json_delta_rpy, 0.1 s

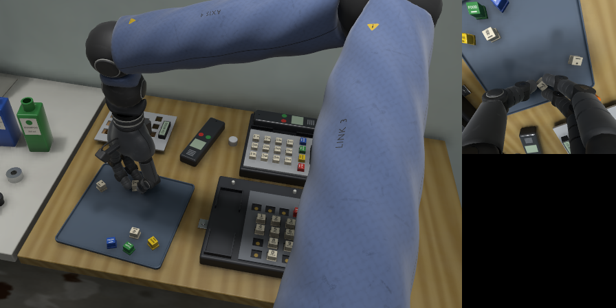R 662 140 36, 0 0 -100, 43 90 0, 8, tips 0 -15 177, 15 15 178, -15 15 179. Base. Camera 63 -184 806, 69 13 -71, 25 -97 6

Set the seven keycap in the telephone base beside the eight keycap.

{"arm": {"position": {"x": -2.2, "y": -7.5, "z": 13.1}, "rotation": {"roll": -0.4, "pitch": 0.2, "yaw": 2.0}, "grip": 0.00}}
